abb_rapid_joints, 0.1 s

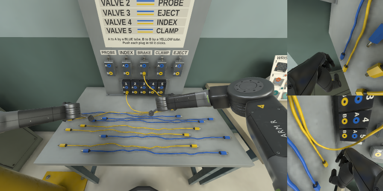R joints 97 20 -124 87 39 -79 62, 596 -206 44, 11 -71 -69, 99 16 0, 13, tips 17 27 106, 17 67 108, 6 44 74, -10 40 66, -21 39 59. L joints 97 59 -122 101 28 -78 57, 507 477 44, -11 71 -69, -99 -15 0, 13, tips 17 -27 107, 17 -67 108, 7 -44 74, -10 -40 66, -22 -39 59. Torso joints 264. Base. Head 0 38. Camera 112 2 561, 75 0 -66, 0 -100 0
T_ROB_R: MoveAbsJ [97.2,19.9,-123.6,87.1,39.0,-79.4,61.8], vmax, fine, tool0;
T_ROB_R: g_MoveTo 12.9;
T_ROB_R: Set_thumb [17.2,27.3,105.8];
T_ROB_R: Set_index [17.3,66.8,107.6];
T_ROB_R: Set_middle [6.4,43.6,74.4];
T_ROB_R: Set_ring [-9.7,40.1,66.3];
T_ROB_R: Set_little [-20.9,39.1,59.1];
T_ROB_L: MoveAbsJ [97.1,58.7,-122.5,100.5,27.9,-77.7,57.3], vmax, fine, tool0;
T_ROB_L: g_MoveTo 13.3;
T_ROB_L: Set_thumb [17.3,-27.0,106.5];
T_ROB_L: Set_index [17.2,-66.8,108.1];
T_ROB_L: Set_middle [6.6,-43.8,74.0];
T_ROB_L: Set_ring [-9.6,-40.0,66.1];
T_ROB_L: Set_little [-21.6,-39.3,59.2];
Set_torso [264.0];
Set_base [0.0,0.0,0.0];
Set_head [0.1,37.6];

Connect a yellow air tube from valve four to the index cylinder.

T_ROB_R: MoveAbsJ [97.1,19.9,-123.6,87.0,38.9,-79.4,61.9], vmax, fine, tool0;
T_ROB_R: g_MoveTo 13.3;
T_ROB_R: Set_thumb [16.9,26.6,106.0];
T_ROB_R: Set_index [17.0,67.1,107.5];
T_ROB_R: Set_middle [6.4,43.7,74.6];
T_ROB_R: Set_ring [-9.8,40.2,65.4];
T_ROB_R: Set_little [-20.7,39.1,59.3];
T_ROB_L: MoveAbsJ [96.7,58.4,-122.5,100.3,27.9,-77.8,57.8], vmax, fine, tool0;
T_ROB_L: g_MoveTo 13.5;
T_ROB_L: Set_thumb [16.6,-26.1,106.7];
T_ROB_L: Set_index [17.0,-66.6,108.0];
T_ROB_L: Set_middle [6.6,-43.9,74.0];
T_ROB_L: Set_ring [-9.6,-40.0,65.9];
T_ROB_L: Set_little [-21.5,-39.3,58.8];
